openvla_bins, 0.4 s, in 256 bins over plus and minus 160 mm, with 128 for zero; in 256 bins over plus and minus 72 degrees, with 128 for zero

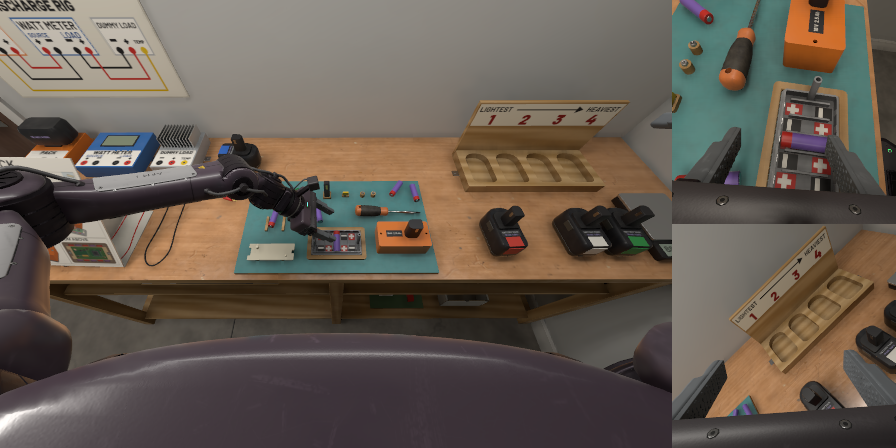R 515 -108 352, 21 -39 90, 77 63 9, 110. L -17 1 678, 67 36 65, 6 85 -53, 79. Base. Head 0 58. Camera 1528, 0 -53 -85

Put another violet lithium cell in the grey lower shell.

127 128 128 128 128 128 255 98 89 157 128 127 116 183 128 128 128 128 128
